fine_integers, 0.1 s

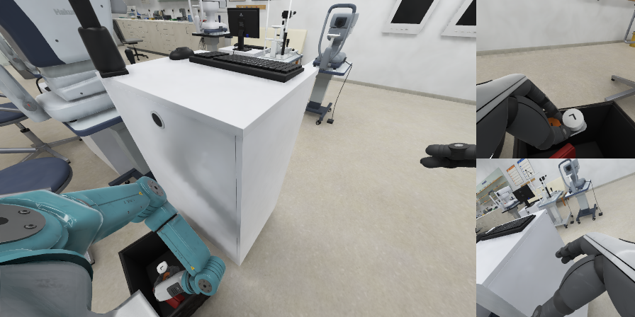R 479 -71 954, -11 90 -42, 99 6 -14, 96, tips 15 -12 123, 21 106 124, 4 106 125. L 240 326 407, 10 69 -72, 99 -14 0, 2, tips 15 -33 124, 16 -55 125, 6 -44 65. Camera 284 48 1072, 59 42 -69, 58 -82 0
47906,-7083,95398,-15032,-14646,-8123,9600,1502,-1200,12308,2122,10562,12426,404,10631,12533,23956,32617,40693,-19138,-16580,-7795,227,1526,-3270,12380,1634,-5545,12505,645,-4448,6496

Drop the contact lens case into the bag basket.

47947,-7083,95320,-15036,-14636,-8110,9600,1500,-1198,12309,2123,10560,12426,403,10630,12534,23736,33440,39786,-19262,-16500,-7717,0,1511,-3692,12275,1656,-5147,12410,643,-4439,6496
